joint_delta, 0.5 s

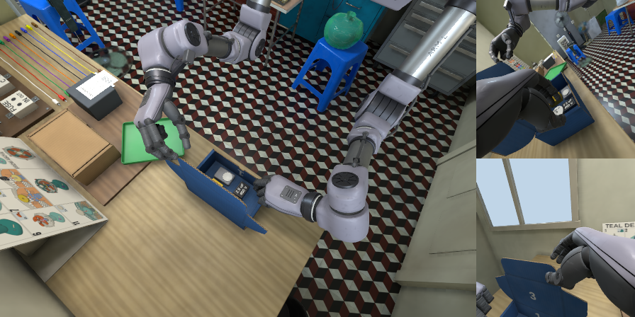R joints 20 -1 106 40 -66 14, 613 -109 1070, 20 74 -64, 95 0 31, 27, tips 15 26 125, 22 68 125, 5 68 125, -11 40 66, -27 38 60. L joints 24 -1 84 54 -99 -77, 522 94 907, 5 -30 -95, 1 96 -30, 30, tips 15 -25 124, 22 -69 125, 5 -69 125, -11 -40 66, -27 -38 59. Torso joints 520. Base. Camera 748 111 1506, -39 -21 -89, -58 81 6

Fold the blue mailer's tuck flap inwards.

R496465474473521475488t500510499i500495499m500494499r500500499l500500498 L502495404487556425481t502483496i500509499m500509497r500500499l500500500
